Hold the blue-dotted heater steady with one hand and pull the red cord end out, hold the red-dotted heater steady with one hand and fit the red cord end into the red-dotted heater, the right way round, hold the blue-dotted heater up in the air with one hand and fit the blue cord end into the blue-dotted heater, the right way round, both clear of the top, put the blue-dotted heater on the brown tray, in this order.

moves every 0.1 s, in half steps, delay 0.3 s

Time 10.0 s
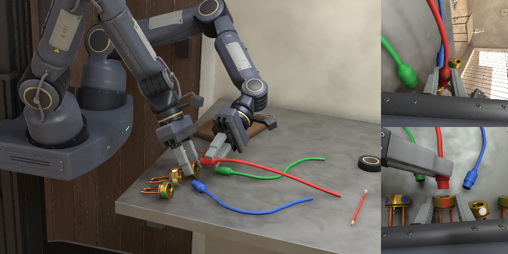C523 R510674591543585469460487409037e448558588 L519665587452547426462413470020e521604696

hold
hold
hold
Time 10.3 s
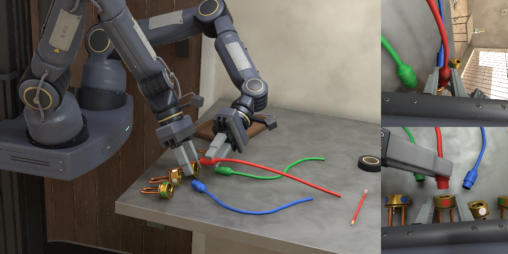C523 R510674591543585469460487409037e448558588 L519665587452547426462413470020e521604696

L496512500500498498500
L492524501
L488522503
L487510506
L485504506
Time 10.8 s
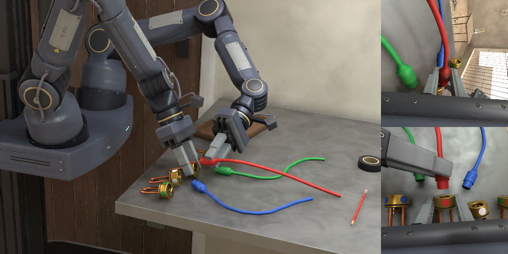C523 R510674591543585469460487409037e448558588 L519666586453547425461413469020e521604696

R500498500 L489502505
R502498500500500498500 L489502505
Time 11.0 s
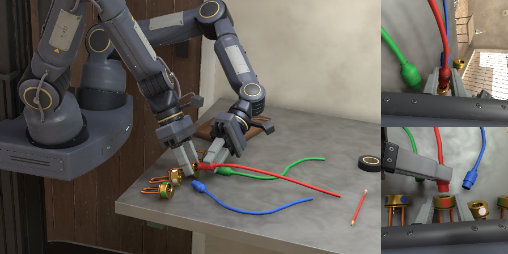C523 R510674591543585469460487409037e448558588 L518669586453547425461413469020e522605696

R504496500 L489502505502502500500
hold
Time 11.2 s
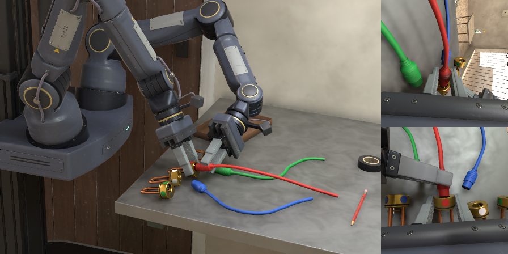C523 R510674591543585469460487409037e448558588 L517670587453547425461413469020e522605697

L490502503
hold
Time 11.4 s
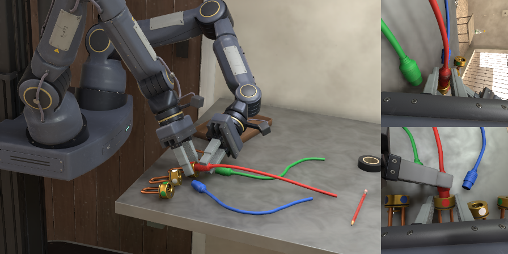C523 R510674591543585469460488409037e448558588 L516670587454547425461413469020e522605698

hold
R508494497498500496500 L485504506500504502500
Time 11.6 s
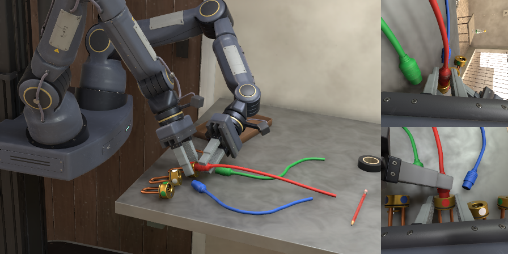C523 R510674591543585469460488409037e448558588 L515670587454548425461413469020e522605697

R512494497497500494500 L477506509502506502500
R514492496497500494500 L473508511
R515492494497500492500 L469508512502508502500
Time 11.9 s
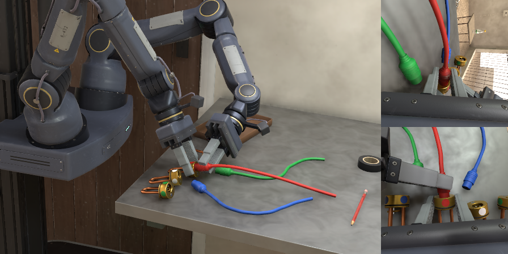C523 R510674591543585469460488409037e448558588 L515670587454548425461413469020e522605697

hold
hold
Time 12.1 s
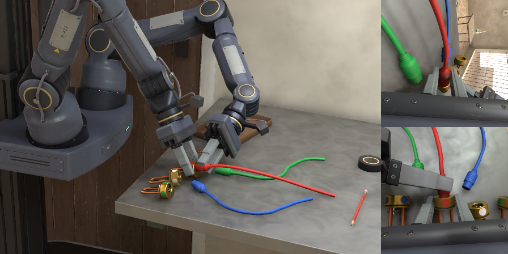C523 R510674591543585469460487409037e448558588 L515670588454548425461413469020e522605698

R509494495498502496500 L479506507502506504500
R502496498500502500500 L486504504502504502500
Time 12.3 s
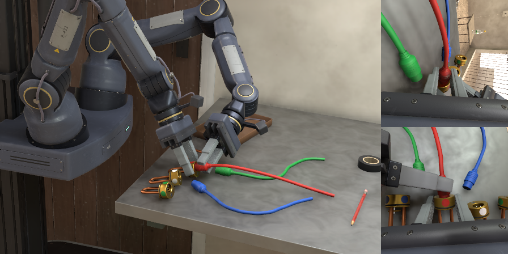C523 R510674591543585469460487409037e448558588 L515670588454547425461413469020e522604699

R498498500 L492502501502502500500
R496500500500500502500 L498500498500500500500
